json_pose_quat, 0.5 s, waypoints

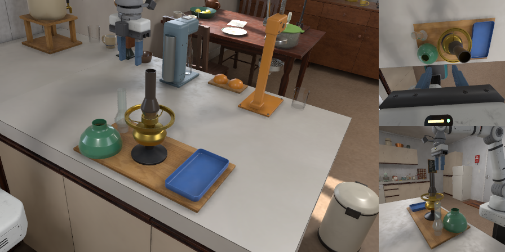R 540 -168 351, 0 0 -100, 0 -100 0, 48. Base. Camera -213 -781 734, 75 39 -53, 51 -86 8
{"arm": {"position": [0.540, -0.168, 0.351], "rotation": [0.002, -1.000, -0.002, 0.002], "gripper": 0.048}, "base": [0.000, 0.000, 0.000]}

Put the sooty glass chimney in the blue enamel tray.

{"arm": {"position": [0.561, -0.227, 0.353], "rotation": [0.000, -1.000, -0.002, 0.002]}}
